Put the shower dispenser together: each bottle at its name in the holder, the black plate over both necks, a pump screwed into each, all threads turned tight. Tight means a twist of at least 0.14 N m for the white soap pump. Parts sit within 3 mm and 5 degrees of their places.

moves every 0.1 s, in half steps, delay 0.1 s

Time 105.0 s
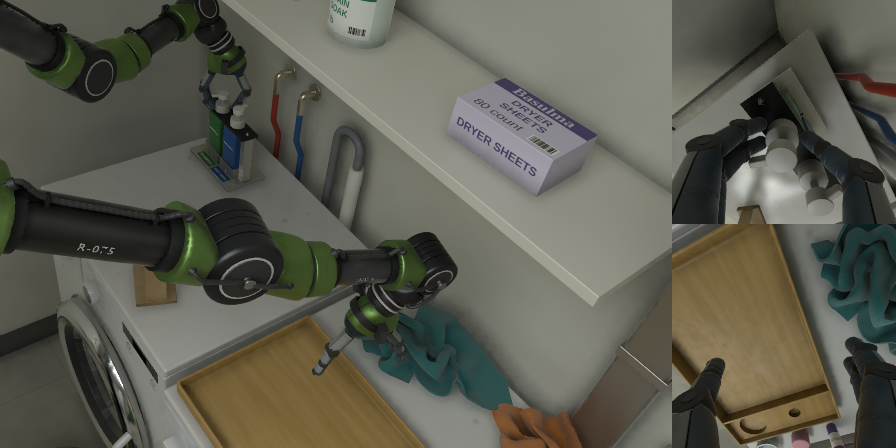C541 R545734428500600500593500536126t500425646i512574647m488574647e488647399 L466726600499600499600501509038t500528645i512472647m488474647e406670523

L501496497504406498500t500495500m500505500
L502496499502458499500t500495500m500505500
L499498498503528501500t500495500i500506500m500506500
L498500496501588502500t500495500i500506500
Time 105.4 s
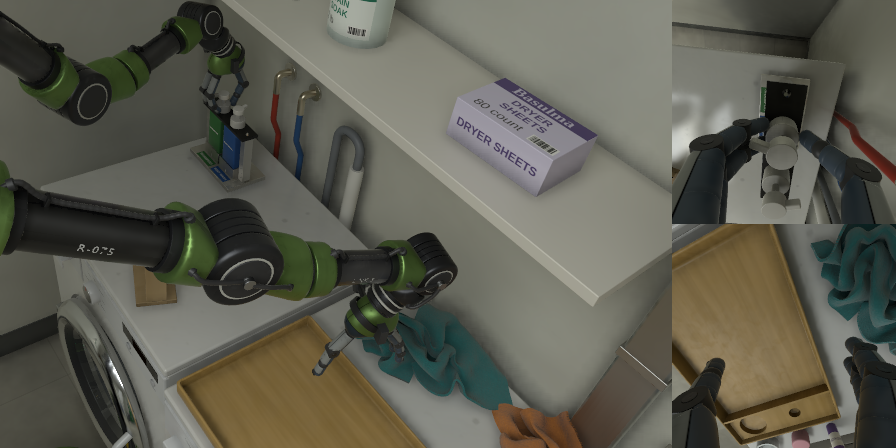C541 R545734428500600500593500536126t500425646i512574647m488574647e488647399 L466726600500600499577500564031t500525645i512476647m488477647e406675516

L498500496500624500500t500499500i500501500m500502500
L498498496499638498500t500496499i500503499m500502499
L498498496498642496500t500492497i500506497m500505498
L498498496498634496500t500489496i500509497m500508497
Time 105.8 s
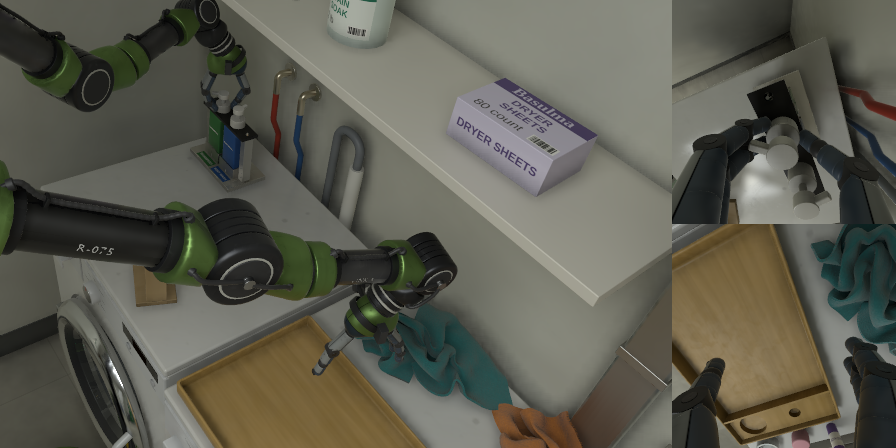C541 R545734428500600500593500536126t500425646i512574647m488574647e488647399 L466726599498600500600502510028t500523646i512478647m488479647e406670522

L500496496498596496500
Lt500490497i500509498m500508498
L499496494499518498500
hold
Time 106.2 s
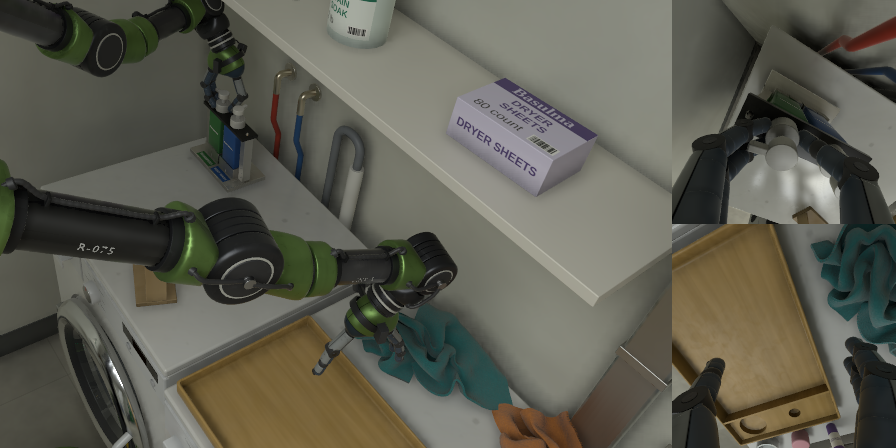C541 R545734428500600500593500536126t500425646i512574647m488574647e488647399 L466727599500600500587500451026t500522645i512478647m488479646e410658532

hold
L498496496
Lt500492498i500507498m500506498
Lt500497499i500502499m500502499
L498496496500490500500t500501500i500499500m500499500
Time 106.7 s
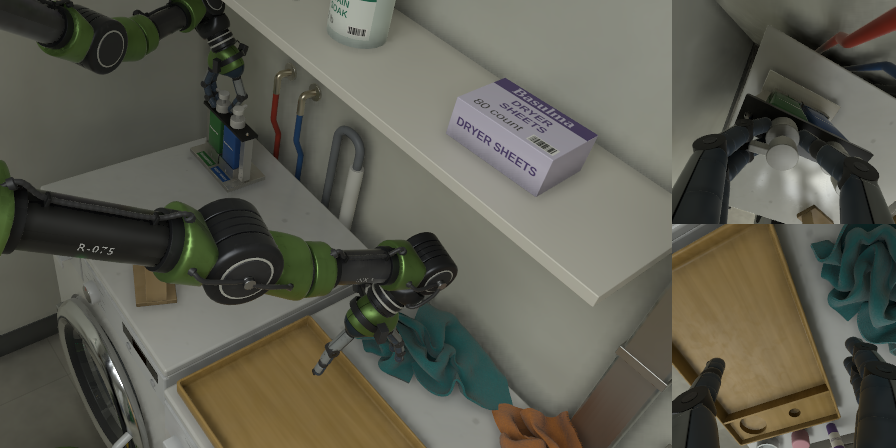C541 R545734428500600500593500536126t500425646i512574647m488574647e488647399 L466726599500600500586500449026t500522645i512478647m488479646e410658533

L499496498500452500500t500502500i500498500m500498500
L500498500501406502500t500503500i500497500m500497500
L497498499501372502500t500504500i500496500m500496500
L498496496502358499500t500506500i500495500m500494500
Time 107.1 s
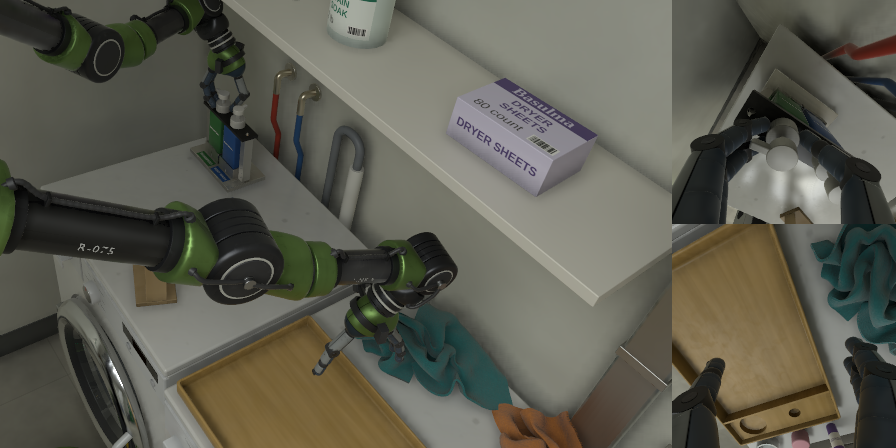C541 R545734428500600500593500536126t500425646i512574647m488574647e488647399 L466726600499600499595501470031t500525645i512476647m488477647e408663529

L498496496502356499500t500504500
L501496497504362498500t500496500i500505500m500505500
L502496499504402498500t500495500i500505500m500505500
L502498499504448498500i500506500
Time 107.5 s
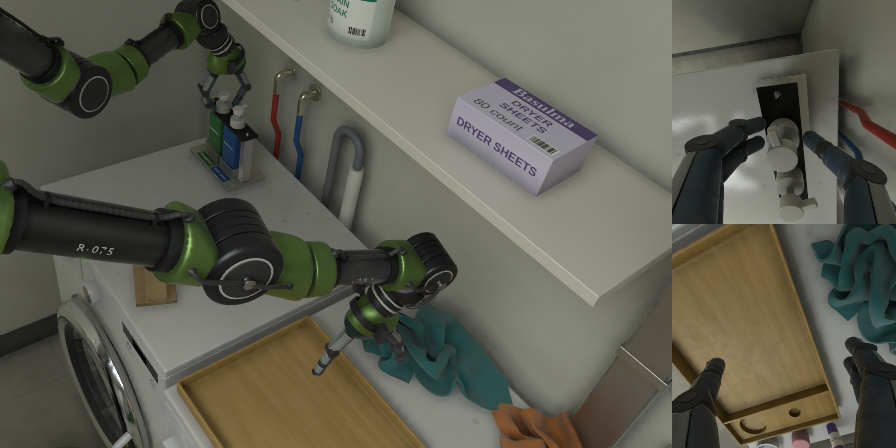C541 R545734428500600500593500536126t500425646i512574647m488574647e488647399 L466726600499600498586502551039t500529645i512473647m488472647e406674517

Lt500495500i500506500m500505500
L498498496501502502500t500495500i500501500m500501500
L498498496501536502500t500498500
L498498496500572500500t500497499i500505499m500504499
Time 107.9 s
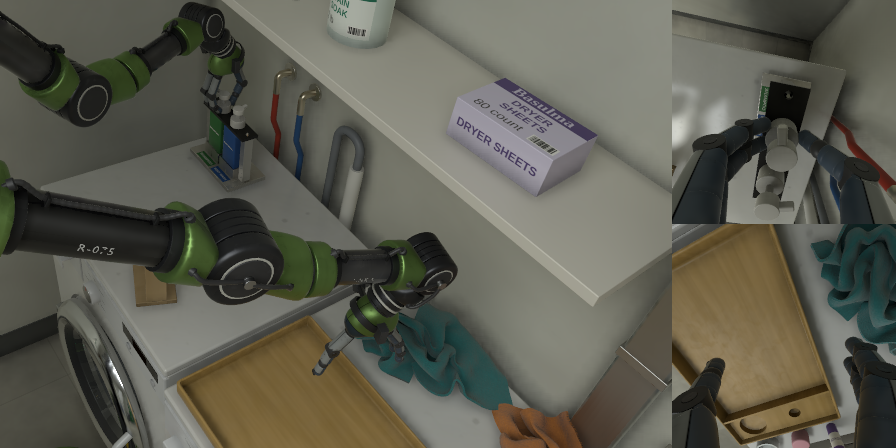C541 R545734428500600500593500536126t500425646i512574647m488574647e488647399 L466726600500600500573500569029t500523646i512478647m488477647e406675515

L498498496500598500500t500493497i500509497m500508498
L498498496499608498500t500491496i500511496m500509497
L501498497499610498500t500490496
L499496498499610498500
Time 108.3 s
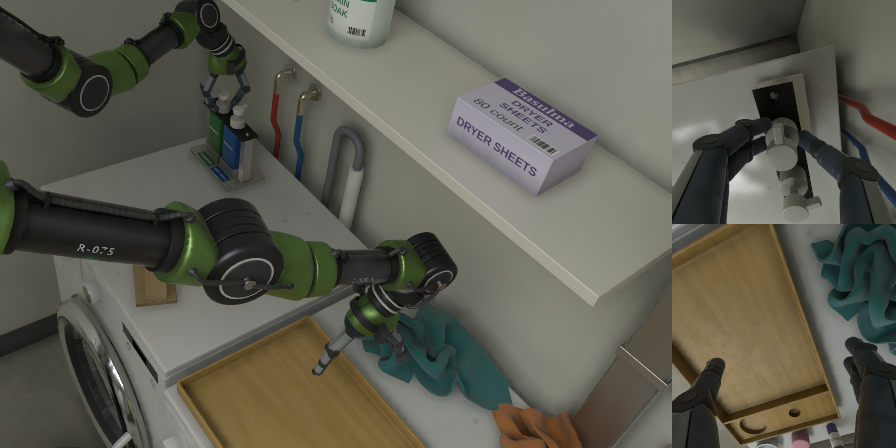C541 R545734428500600500593500536126t500425646i512574647m488574647e488647399 L466727600499600500596501527027t500522645i512479647m488479646e406672520

L498496496499608498500t500490497
L498496496499602498500i500509498
L500494496499574498500
L498494496499540498500
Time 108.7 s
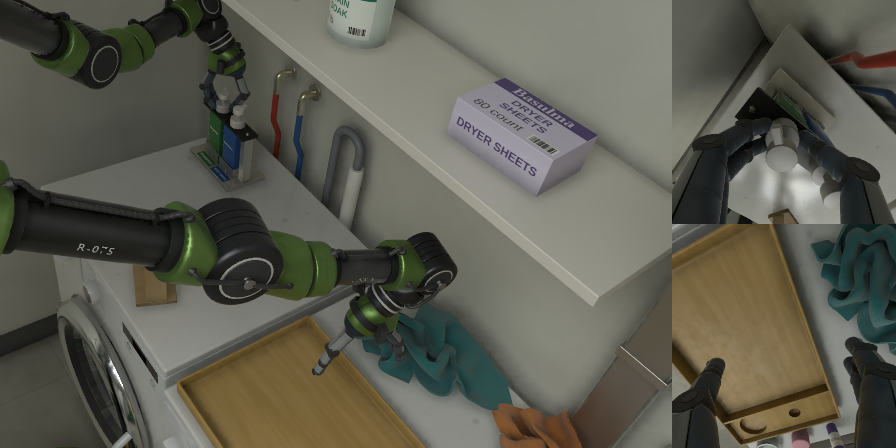C541 R545734428500600500593500536126t500425646i512574647m488574647e488647399 L466727600499600500594501465026t500522644i512479646m488479646e409662530

hold
hold
hold
L498496496
hold
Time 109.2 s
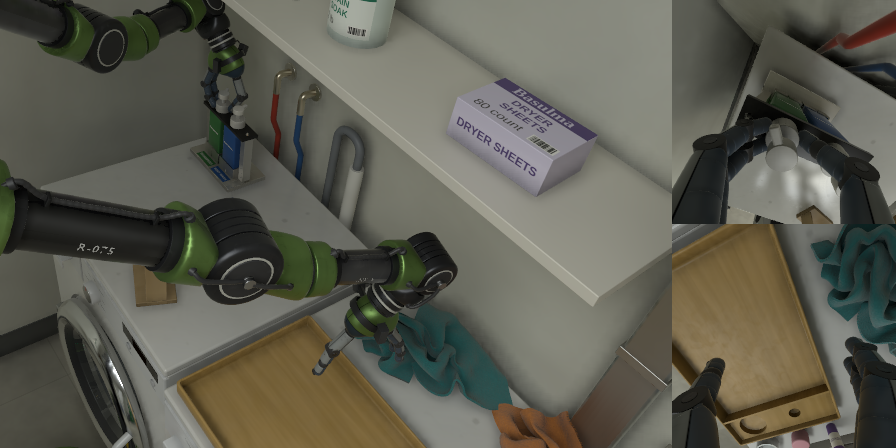C541 R545734428500600500593500536126t500425646i512574647m488574647e488647399 L466727600500600500586500449026t500522645i512479647m488479646e410657533

Lt500495499i500505499m500504500
Lt500501500i500501500m500501500
L498488495t500502500i500498500m500498500
L498474495499500498500t500503500i500497500m500497500
L491458491497498493500t500503500i500496500m500496500
L481448482493494485500t500507500i500492500m500493500
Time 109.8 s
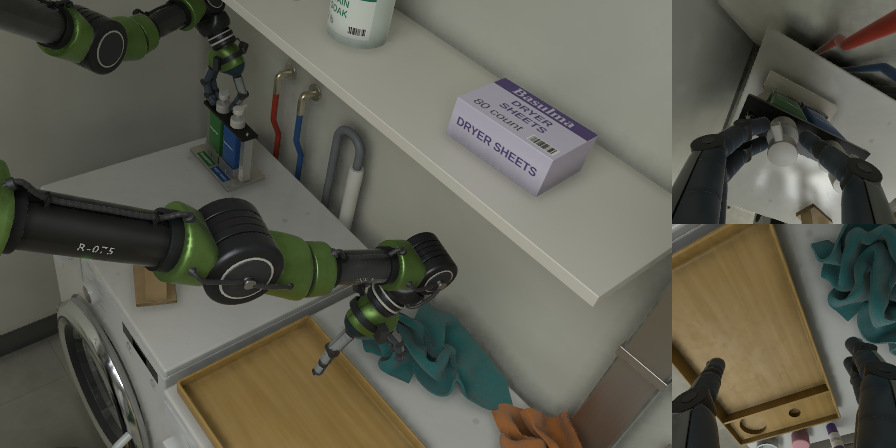C541 R545734428500600500593500536126t500425646i512574647m488574647e488647399 L466724600500600500586499449032t500525645i512476647m488476646e410658532

L465452470489488474500
L453466460484484464500m500495500
L447480451484480459500
L449490446486480460500
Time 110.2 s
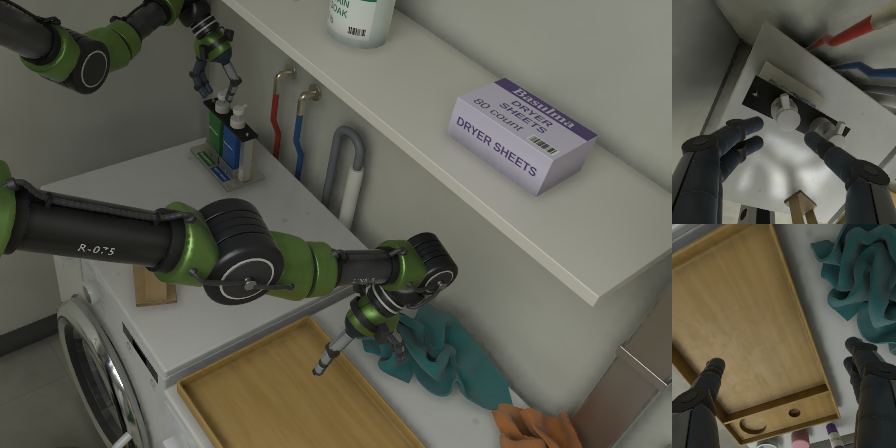C541 R545734428500600500593500536126t500425646i512574647m488574647e488647399 L461717595516598494588483456045t500531645i512469647m488470646e403667528

L461486447496482471500
L477474453509484487500
L489454466523484498500
L494438481532480503500
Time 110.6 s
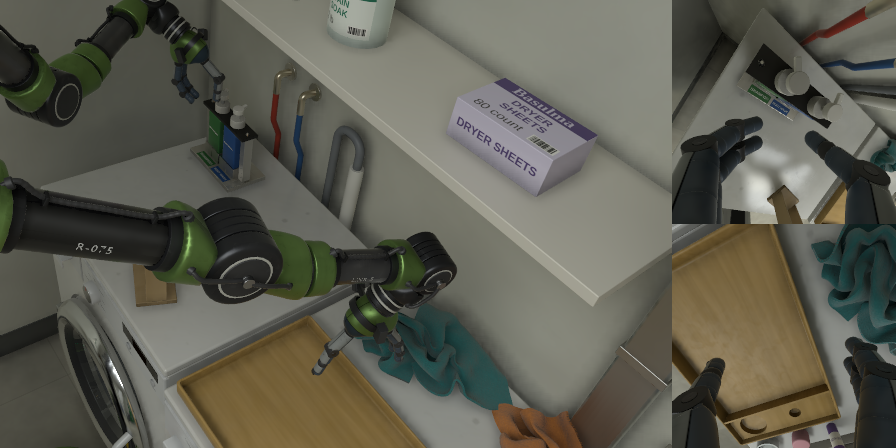C541 R545734428500600500593500536126t500425646i512574647m488574647e489647399 L456714587532595496589469465046t500531645i512469647m488469646e393679516

L492424497533476500500
L490418511529474496500
L490424518520476491500
L495440518514482492500
